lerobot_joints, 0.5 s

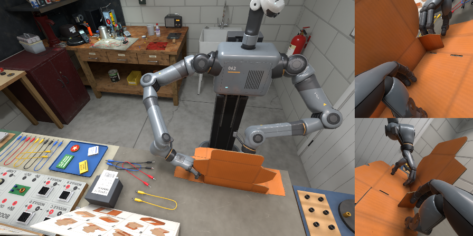R joints 24 73 -43 100 137 -45 -83, 496 -213 38, 10 41 -91, 25 87 42, 33, tips 17 24 123, 26 74 124, 6 74 124, -15 73 121. L joints 38 44 -76 118 11 -61 65, 467 -13 20, 4 -3 -100, -88 47 -5, 67, tips 16 -2 124, 27 -86 125, 6 -86 125, -16 -86 121. Torso joints 723. Base. Camera 920 -189 831, -70 -15 -70, -16 99 -4
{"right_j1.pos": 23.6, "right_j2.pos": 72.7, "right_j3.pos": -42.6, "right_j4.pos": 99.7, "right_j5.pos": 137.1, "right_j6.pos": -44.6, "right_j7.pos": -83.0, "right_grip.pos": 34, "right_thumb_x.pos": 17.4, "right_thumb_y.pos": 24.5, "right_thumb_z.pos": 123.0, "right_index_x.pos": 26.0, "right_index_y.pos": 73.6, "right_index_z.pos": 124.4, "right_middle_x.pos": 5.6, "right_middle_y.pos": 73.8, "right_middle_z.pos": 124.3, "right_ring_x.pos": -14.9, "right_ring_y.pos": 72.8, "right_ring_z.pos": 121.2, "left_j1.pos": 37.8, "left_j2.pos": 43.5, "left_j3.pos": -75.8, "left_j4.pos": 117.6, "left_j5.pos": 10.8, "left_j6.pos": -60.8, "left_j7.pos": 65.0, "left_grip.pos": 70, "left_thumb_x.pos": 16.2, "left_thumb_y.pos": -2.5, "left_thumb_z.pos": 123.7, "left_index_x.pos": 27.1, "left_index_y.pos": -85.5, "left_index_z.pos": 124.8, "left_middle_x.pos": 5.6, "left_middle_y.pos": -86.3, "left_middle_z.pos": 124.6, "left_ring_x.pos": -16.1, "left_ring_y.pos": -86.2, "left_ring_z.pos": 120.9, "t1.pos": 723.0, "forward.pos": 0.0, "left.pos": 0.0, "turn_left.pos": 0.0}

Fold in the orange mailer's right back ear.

{"right_j1.pos": 37.9, "right_j2.pos": 77.8, "right_j3.pos": -63.1, "right_j4.pos": 115.7, "right_j5.pos": 113.2, "right_j6.pos": -24.9, "right_j7.pos": -51.3, "right_grip.pos": 0, "right_thumb_x.pos": 19.6, "right_thumb_y.pos": 55.1, "right_thumb_z.pos": 113.0, "right_index_x.pos": 23.9, "right_index_y.pos": 52.7, "right_index_z.pos": 119.6, "right_middle_x.pos": 5.6, "right_middle_y.pos": 59.0, "right_middle_z.pos": 121.3, "right_ring_x.pos": -14.6, "right_ring_y.pos": 64.5, "right_ring_z.pos": 121.1, "left_j1.pos": 36.1, "left_j2.pos": 43.3, "left_j3.pos": -76.4, "left_j4.pos": 115.9, "left_j5.pos": 7.3, "left_j6.pos": -58.7, "left_j7.pos": 66.2, "left_grip.pos": 52, "left_thumb_x.pos": 19.5, "left_thumb_y.pos": -14.2, "left_thumb_z.pos": 123.9, "left_index_x.pos": 27.0, "left_index_y.pos": -85.2, "left_index_z.pos": 124.3, "left_middle_x.pos": 5.6, "left_middle_y.pos": -86.1, "left_middle_z.pos": 124.3, "left_ring_x.pos": -15.8, "left_ring_y.pos": -85.9, "left_ring_z.pos": 120.9, "t1.pos": 722.5, "forward.pos": 0.0, "left.pos": 0.0, "turn_left.pos": 0.0}
